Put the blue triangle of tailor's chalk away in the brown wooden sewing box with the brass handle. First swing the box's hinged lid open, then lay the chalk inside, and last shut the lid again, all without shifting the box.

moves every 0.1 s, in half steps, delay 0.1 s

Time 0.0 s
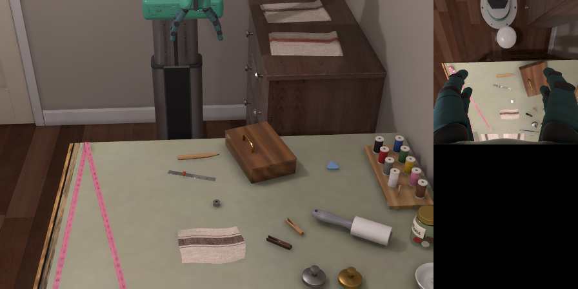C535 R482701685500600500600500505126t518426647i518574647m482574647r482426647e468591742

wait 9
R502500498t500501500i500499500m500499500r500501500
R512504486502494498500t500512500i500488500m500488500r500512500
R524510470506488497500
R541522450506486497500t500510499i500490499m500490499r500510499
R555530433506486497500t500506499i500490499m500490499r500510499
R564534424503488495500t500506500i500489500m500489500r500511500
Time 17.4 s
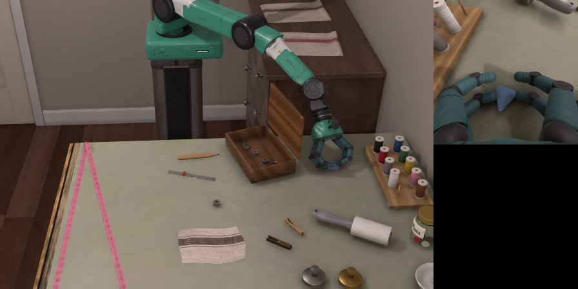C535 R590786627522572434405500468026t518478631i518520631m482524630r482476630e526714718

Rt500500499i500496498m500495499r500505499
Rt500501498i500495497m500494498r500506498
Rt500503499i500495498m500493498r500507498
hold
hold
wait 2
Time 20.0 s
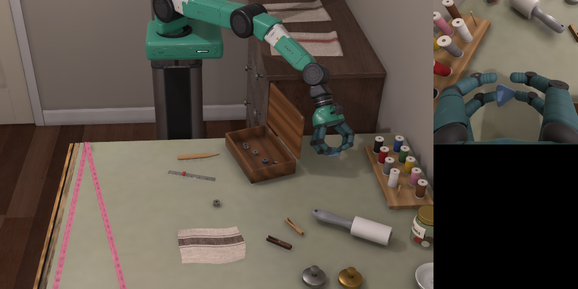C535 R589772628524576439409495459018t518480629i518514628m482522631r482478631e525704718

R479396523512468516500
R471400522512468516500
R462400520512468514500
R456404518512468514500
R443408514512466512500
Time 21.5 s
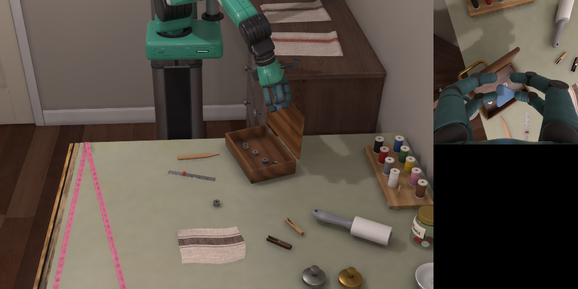C535 R545738635535593489483495402018t518480629i518514628m482522631r482478631e493669711

R447596499506464497500
R458598502506464497500
R464602505505464495500
R473600506503464493500
R479596509503464493500
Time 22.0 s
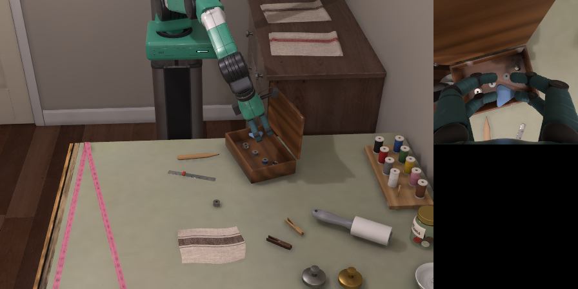C535 R533763636539592506515500401018t518480629i518514628m482522631r482478631e486681702

R489578506503470493500
R494558503501478494500
R498544502501488496500
R500542502
R502536500
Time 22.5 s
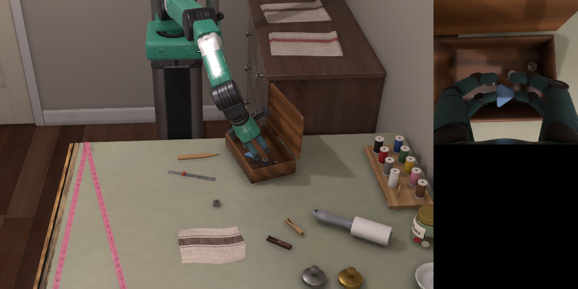C535 R531779637541590516535500406018t518480629i518514628m482522631r482478631e485697696

R500528500
R500520500498500500500
R500516498
R500510500
hold
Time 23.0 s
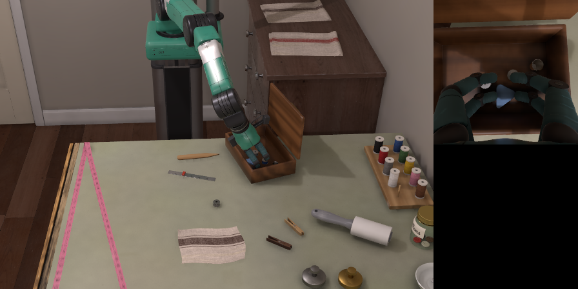C535 R531785637541590515535500406018t518480629i518514628m482522630r482478630e485702695

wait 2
Rt500498500i500504501m500497499r500503499
Rt500494501i500510502m500503500r500497500
R500506500t500492501i500514502m500506500r500494500
Rt500493501m500507501r500493501
Rm500506501
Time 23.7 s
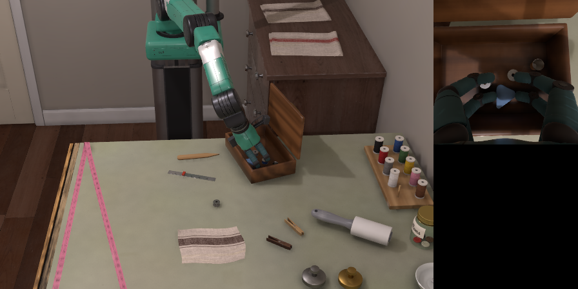C535 R531786637541590515535500406032t518475630i518523630m482524630r482475630e485702695

hold
Rm500502500r500498500
hold
R500496500
R500490500
R500478500m500499500r500501500
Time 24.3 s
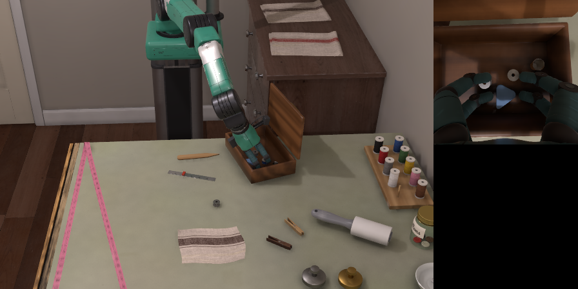C535 R531785637541590515535500406042t518471631i518529630m482530631r482470631e485702695

R500468500
R500458500
R500454500
R500460500
R500468500
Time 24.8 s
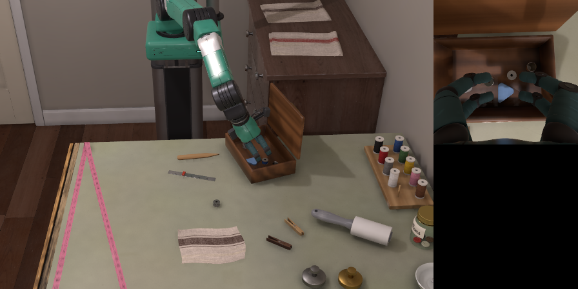C535 R531777637541590515535500406042t518471631i518529630m482529631r482471631e485696696

R500482500
hold
hold
hold
R500480500495488495500t500495505i500512512m500512512r500488512
R502460502490474489500t500490513i500512515m500512515r500488515
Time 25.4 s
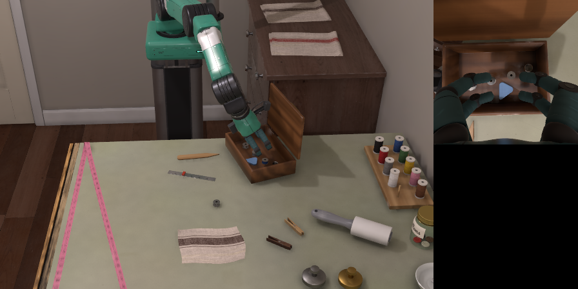C535 R531773637541590515535500406042t518471631i518529630m482529631r482471631e485694697

R505444503488466486500t500487515i500510512m500510512r500490512
R507442505488466486500t500491509i500505505m500505505r500495505
R509438507486466484500i500503502
R510436511484466484500
R512438512484466484500
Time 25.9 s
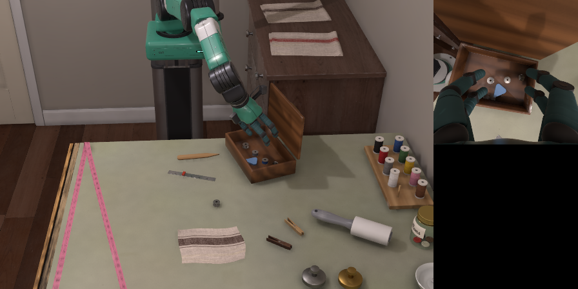C535 R533760638547587517557485419071t518457647i518544646m482544646r482457646e483688698

R516438512486466486500
R518442512486468484500
R516446514484468484500
R516450514482468484500
R518454514482468484500
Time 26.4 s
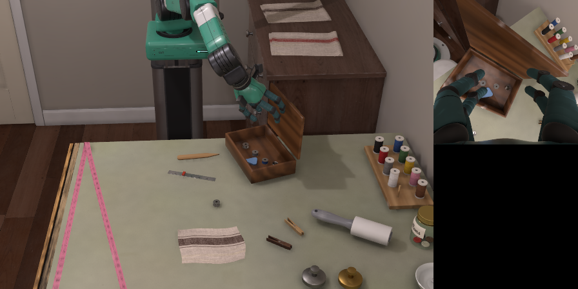C535 R537744641553583519574466442072t518456646i518544646m482544646r482456646e483681701

R518460514483468482500
R518466516483468482500
R518474516481468482500
R520480515479470483500
R518488514479470483500
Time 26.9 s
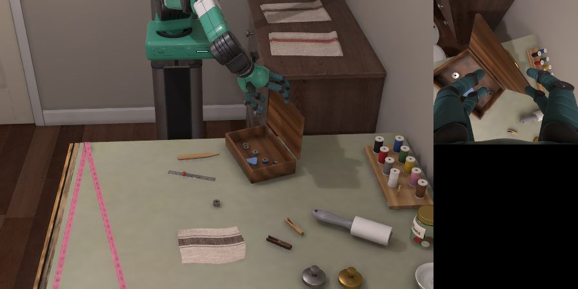C535 R541735645559578522580448472072t518456646i518544646m482544646r482456646e483676703

R518494514479470483500
R518506512479472483500
R518512510479472483500
R516520510479472483500
R515526508479472483500
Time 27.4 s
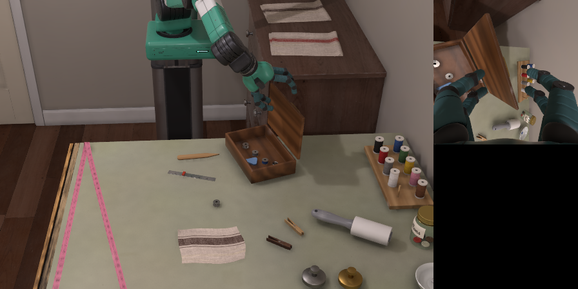C535 R546734648564573524574433504072t518456646i518544646m482544646r482456646e484674704

R511530506484480486500
R507534503489486492500
R500538500493494495500
R496542499498498498500
R485536494
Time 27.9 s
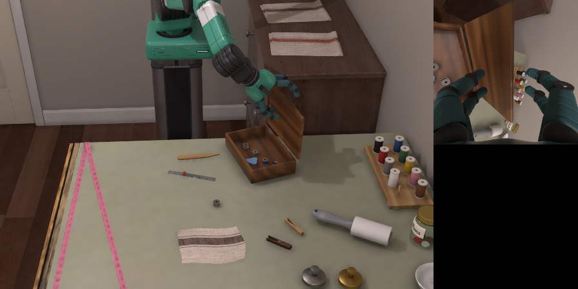C535 R549742649567569525565428524072t518456646i518544646m482544646r482456646e484677703

R479526493502500498500
R472516490501500496500
R468510488503500493500
R465510485506500487500
R464514485507500481500
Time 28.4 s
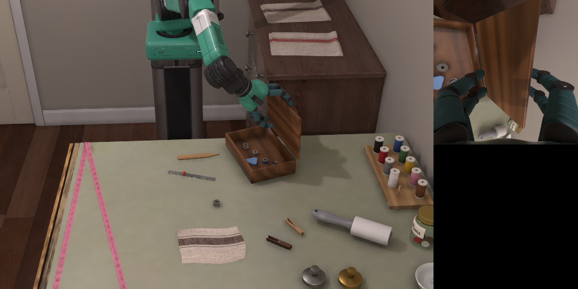C535 R543748648569567526563426524072t518456646i518544646m482544646r482456646e481681700

R459516484509500477500
R457518484509500478500
R457520484508500483500
R464518487504500487500
R477510491
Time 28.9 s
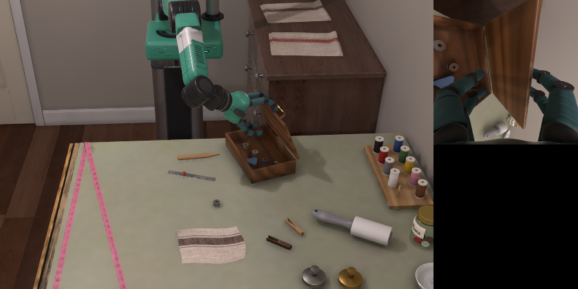C535 R533751644580553530549415518072t518456646i518544646m482544646r482456646e472692694

hold
hold
R502500502t500498500i500496500m500496500r500505500
Rt500508500i500483498m500483498r500518498
R496506499498500502500t500517499i500471495m500471495r500529495
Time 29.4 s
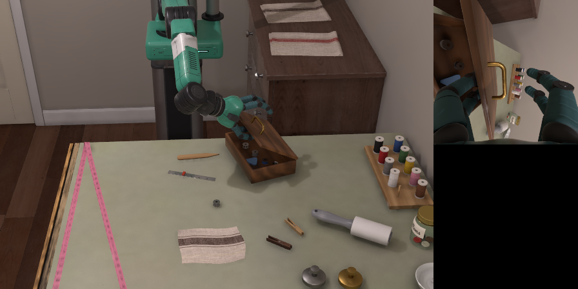C535 R530753643581550530547413518073t518455646i518544646m482543646r482456646e470694693

R487518496497500508500t500499500i500505500m500505500r500496500
R479528493496500513500i500515502r500485502
R480528491495500511500i500518502m500518502
R489516494t500497500r500491500
R496504499r500498500
